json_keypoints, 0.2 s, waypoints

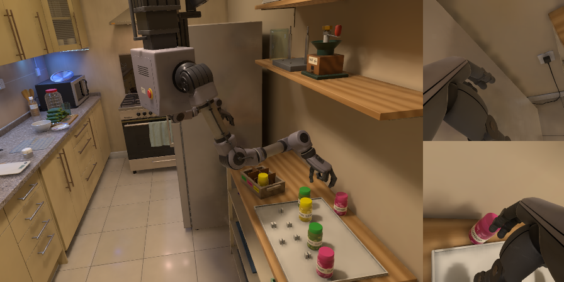R 500 -462 998, 0 1 -100, 45 -89 -1, 65, tips 15 7 124, 24 87 126, 5 87 126, -11 40 66, -27 38 59. L 593 425 1005, 0 0 -100, -100 0 0, 96, tips 15 12 123, 26 -105 124, 5 -106 125, -16 -106 122, -40 -102 103. Base. Camera -487 -1196 1699, 47 80 -38, 85 -53 -6
{"right": {"points": [499.5, -463.1, 1117.7, 480.6, -424.0, 997.9, 518.9, -500.1, 997.4], "thumb": [15.1, 6.7, 124.4], "index": [24.2, 87.2, 125.8], "middle": [5.0, 86.8, 125.6], "ring": [-11.3, 40.5, 65.5], "little": [-27.1, 37.7, 59.0]}, "left": {"points": [592.6, 424.8, 1125.3, 534.6, 424.8, 1005.2, 650.6, 424.9, 1005.3], "thumb": [15.0, 12.0, 123.1], "index": [25.9, -105.4, 124.4], "middle": [5.0, -106.2, 125.3], "ring": [-16.1, -106.3, 121.7], "little": [-39.7, -102.0, 103.2]}, "base": [0.0, 0.0, 0.000]}

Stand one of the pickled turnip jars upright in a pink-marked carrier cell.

{"right": {"points": [511.1, -485.2, 1117.7, 498.1, -444.0, 997.8, 523.4, -525.8, 997.5], "thumb": [15.1, 7.3, 124.4], "index": [23.7, 87.4, 125.8], "middle": [5.0, 87.0, 125.7], "ring": [-11.6, 40.7, 64.8], "little": [-27.1, 37.7, 59.1]}, "left": {"points": [592.7, 424.7, 1125.0, 534.7, 424.6, 1005.0, 650.7, 424.7, 1005.0]}, "base": [-0.2, 0.0, 0.000]}
